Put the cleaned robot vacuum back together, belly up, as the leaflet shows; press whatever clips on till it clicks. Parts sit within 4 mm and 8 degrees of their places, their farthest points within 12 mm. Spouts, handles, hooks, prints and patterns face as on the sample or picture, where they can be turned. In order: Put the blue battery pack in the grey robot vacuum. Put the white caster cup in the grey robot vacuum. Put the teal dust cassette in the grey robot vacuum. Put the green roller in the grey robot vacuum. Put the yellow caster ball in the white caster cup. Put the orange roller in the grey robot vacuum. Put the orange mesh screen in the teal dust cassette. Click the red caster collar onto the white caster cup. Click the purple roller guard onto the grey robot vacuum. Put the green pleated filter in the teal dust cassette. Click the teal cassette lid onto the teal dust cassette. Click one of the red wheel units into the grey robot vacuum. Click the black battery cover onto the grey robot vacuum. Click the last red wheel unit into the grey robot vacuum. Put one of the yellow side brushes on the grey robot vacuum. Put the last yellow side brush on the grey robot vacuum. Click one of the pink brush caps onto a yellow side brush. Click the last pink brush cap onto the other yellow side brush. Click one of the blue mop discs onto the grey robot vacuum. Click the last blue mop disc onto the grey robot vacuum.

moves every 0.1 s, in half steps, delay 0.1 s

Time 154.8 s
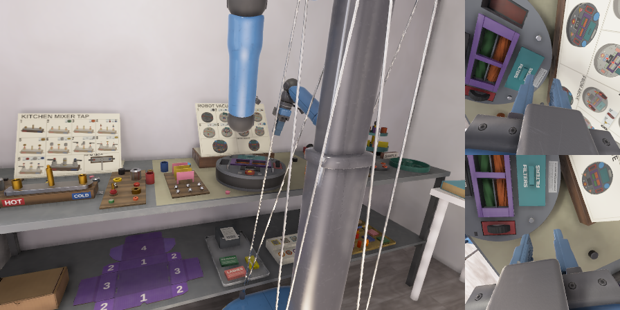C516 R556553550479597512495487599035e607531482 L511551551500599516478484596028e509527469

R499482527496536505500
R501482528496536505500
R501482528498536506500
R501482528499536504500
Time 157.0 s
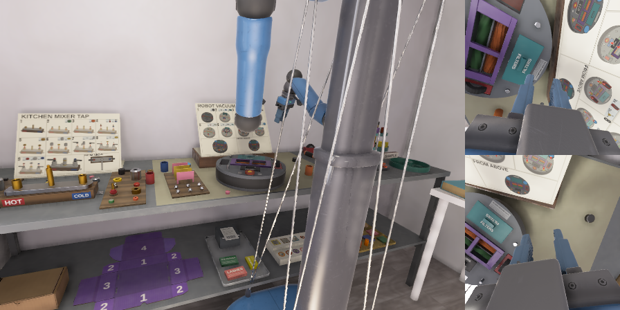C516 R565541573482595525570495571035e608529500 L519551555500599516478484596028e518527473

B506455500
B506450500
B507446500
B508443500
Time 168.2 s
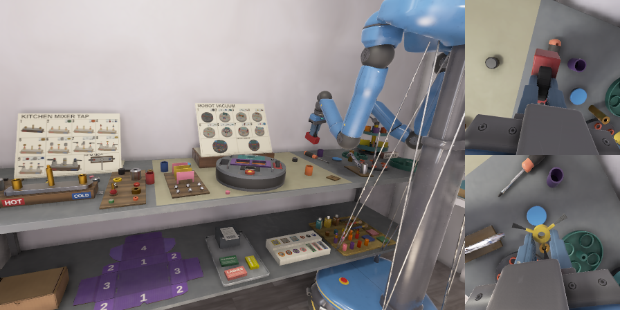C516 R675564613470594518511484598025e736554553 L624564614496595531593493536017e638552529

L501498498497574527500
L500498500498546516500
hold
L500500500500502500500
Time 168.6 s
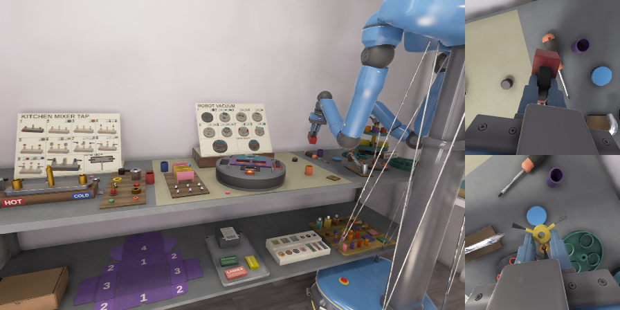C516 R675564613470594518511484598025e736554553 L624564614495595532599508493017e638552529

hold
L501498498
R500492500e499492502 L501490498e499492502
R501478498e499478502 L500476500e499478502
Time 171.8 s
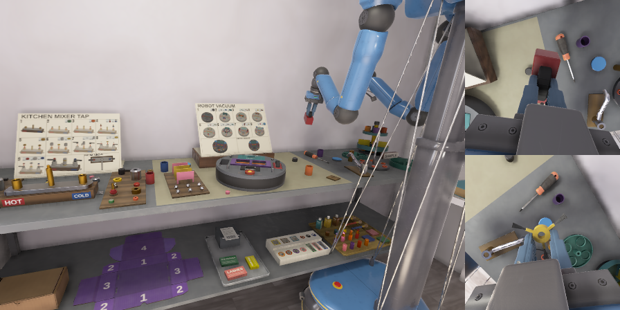C516 R661534603470594518511484598025e721524543 L609534604495595531599507492017e623522519

B490538500
B490541500
B489544501
B488547501
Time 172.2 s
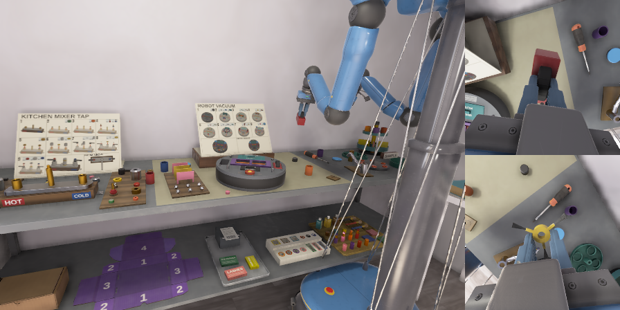C516 R645534593470594518511484598025e706524533 L594534593495595531599507492017e608522509

B487549500
B487550500
B487551501
B487553501
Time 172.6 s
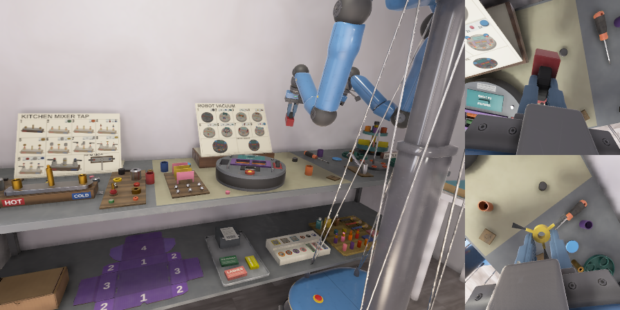C516 R626534580470594518510484598025e687524520 L575534580495595531599507492017e589522496

B487554500
B487554500
B486554501
L501498498 B486554501
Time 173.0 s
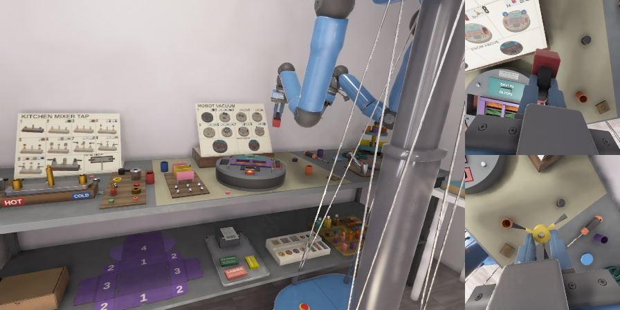C516 R605534566470594518510484598025e666524506 L554534567495595531599507492017e568522482

B486553500
B487552500
B487551501
B488550501
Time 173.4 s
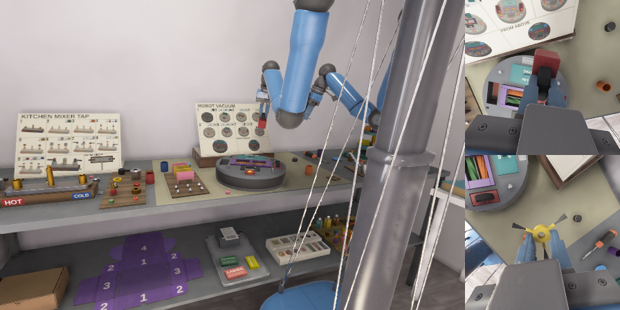C516 R588533554470594518510484598025e651524496 L537534554495595531599507492017e553522472

R499500502 B488547500
B488545500
B489543501
B490540501
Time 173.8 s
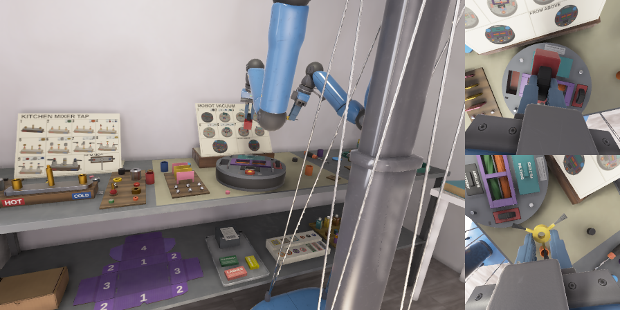C516 R570534543470594518510484598025e633524484 L519534542496595531599507493017e535522460

B491537500
B491534500
B492530500
B493526500
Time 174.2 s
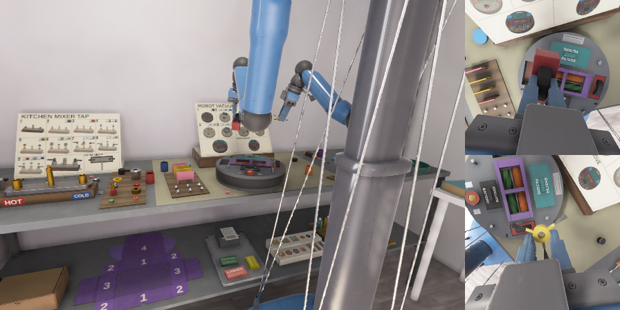C516 R556534533470594518510484598025e619524474 L505534533495595531599507493017e521522450

B495523500
B496519501
B496514501
B497510500
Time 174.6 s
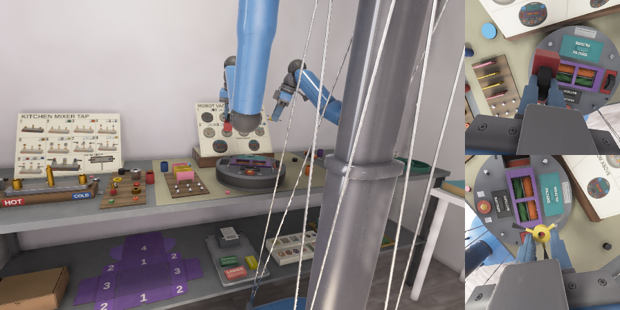C516 R548534528470594518510484598025e610524469 L497534527495595531599507493017e512522444

B498506499
hold
hold
hold
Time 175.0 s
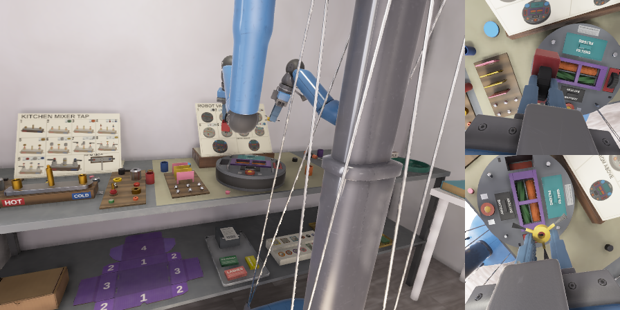C516 R547534526470594518510484598025e608524467 L496534526495595531599507493017e510522442

hold
hold
hold
R502530477492500493500 L498528499490500498500
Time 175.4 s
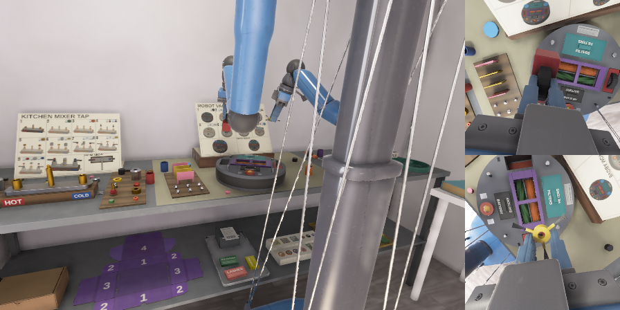C516 R547534527470594518510484598025e608524467 L496534526495595531599507493017e510522442

R506562453484500486500 L497556501480500497500
R510580444481500482500 L496570505474500497500
R510586438479500482500 L494576504470500495500
R508588437484500486500 L495576502470500495500
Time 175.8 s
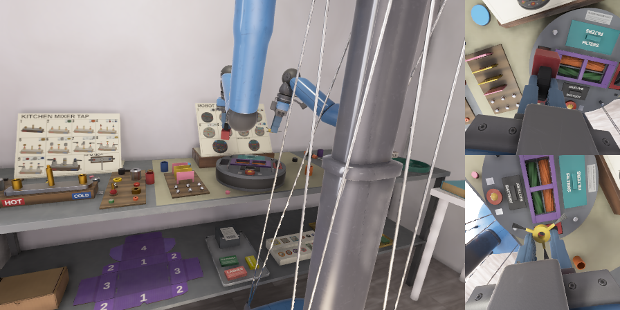C516 R548550515482598505509496600025e611525462 L495549527498599512600503492017e509521447

R506588438493500491500 L495572502476500495500
R505588440497500497500 L494562504486500497500
R506586443 L497550503
R505574457 L499526502
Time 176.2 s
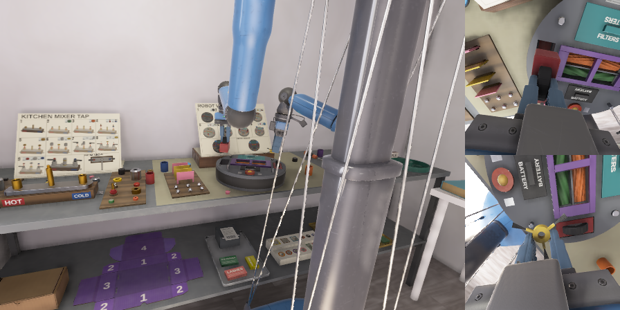C516 R549567504487599501509500600025e618525456 L493563528501600500600499492017e508520451

R503560474 L500506500
R500534487
R499510497
hold
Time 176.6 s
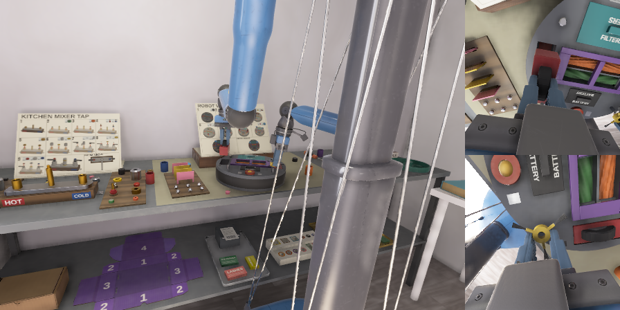C516 R550578499486599501509500600025e623524452 L493565528500600500600500492017e508520451

hold
hold
hold
R503510499500502500500
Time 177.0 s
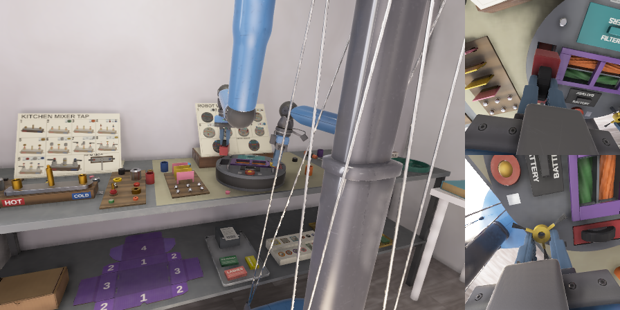C516 R549578499486599501509500600025e623524452 L493565528500600500600500492017e508520451

R504522499
R504524499
R502524501
R500524500
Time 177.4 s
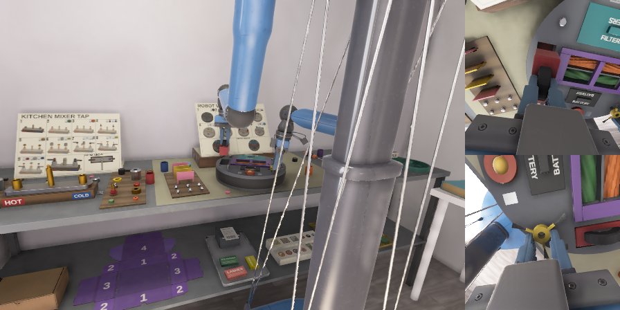C516 R550582499486599501510500600025e624524452 L493565528500600500600500492017e508520451

R501522498
hold
R503504499
hold
hold
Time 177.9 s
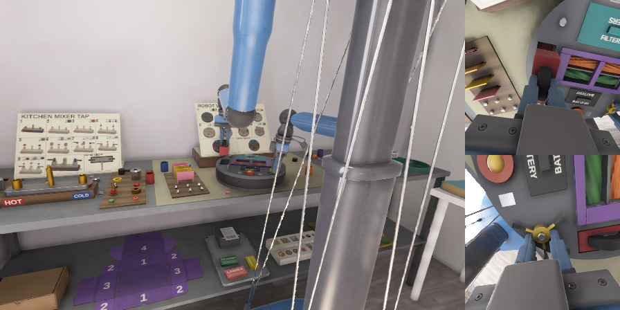C516 R550585499486599501510500600025e624524452 L493565528500600500600500492017e508520451

R503502499500500500510
R503500499500500500507
hold
hold
R500498500
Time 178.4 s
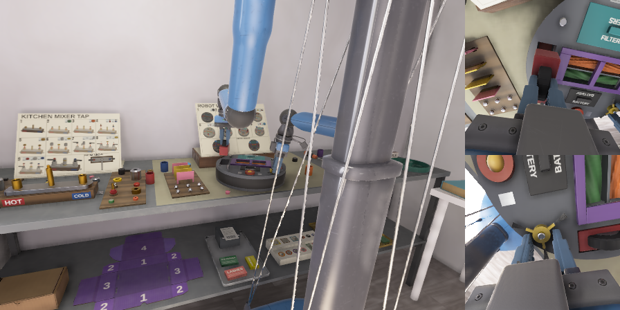C516 R550586499486599501510500600032e624524452 L493565528500600500600500492017e508520451

hold
hold
hold
R500484500 L502512501
R500470500501500498496 L504526501499500502500
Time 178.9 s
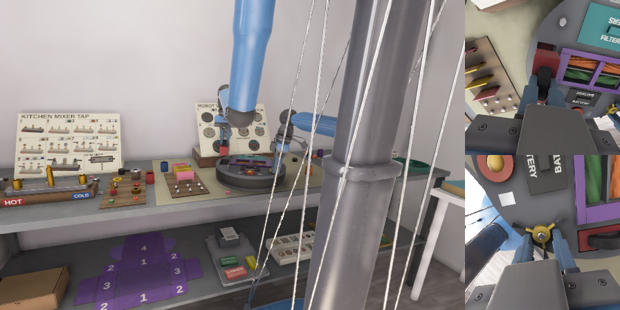C516 R550585499486599501510500600032e624524452 L493565528500600500600500492017e508520451

R503464499500500494500 L502528501
R504464499498500487500 L500524500500502500500
R504470499498500482500
R503478499499500480500 L500504500
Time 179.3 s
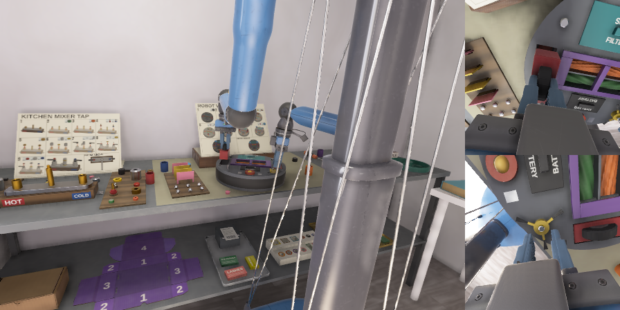C516 R551578499491600501510500600028e622524453 L494570528500600500600500491017e508520450

R503488499498500487500
hold
hold
hold
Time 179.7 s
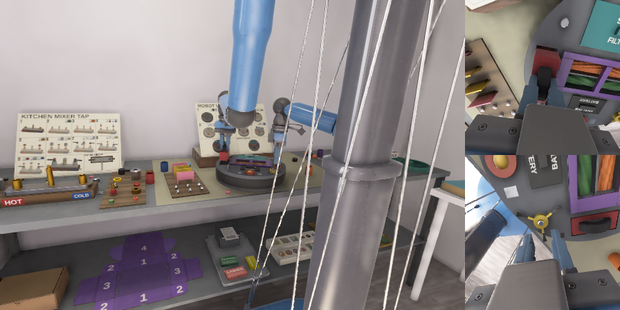C516 R551575499500600500510500600028e618525456 L494571529500600500600500491017e508520450

hold
L501512498
L501526498
L501534498
